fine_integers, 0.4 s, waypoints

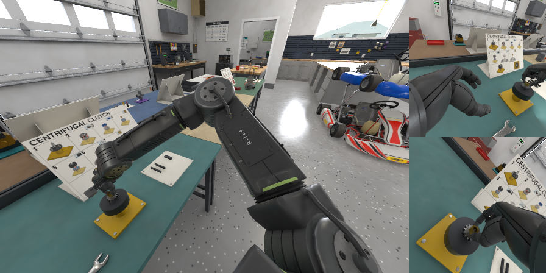R 547 -6 130, -2 -1 -100, 89 45 -3, 2, tips 10 30 103, 16 53 105, 6 37 55, -8 33 49, -18 33 45. L 433 231 202, 19 -72 -67, -97 -26 0, 46, tips 13 -10 105, 20 -68 105, 5 -69 106, -8 -33 55, -18 -33 50. Base. Camera 121 -58 545, 63 -56 -55, -66 -75 0
54699,-622,13009,-16357,-26673,340,238,963,2968,10335,1570,5252,10482,561,3680,5483,-777,3323,4940,-1753,3263,4466,43309,23111,20179,19766,-15137,8786,4588,1284,-1008,10472,2000,-6845,10547,489,-6867,10584,-787,-3340,5536,-1758,-3285,5007,0,0,0

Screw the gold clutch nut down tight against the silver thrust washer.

54732,-490,13138,-26549,-16788,102,0,1704,4297,9887,1534,3883,10016,562,3781,5247,-874,3493,4756,-1752,3360,4331,43215,23140,20212,19774,-15151,8792,4582,1247,-987,10472,1999,-6862,10548,487,-6876,10582,-791,-3344,5468,-1731,-3248,4966,-9,1,-2
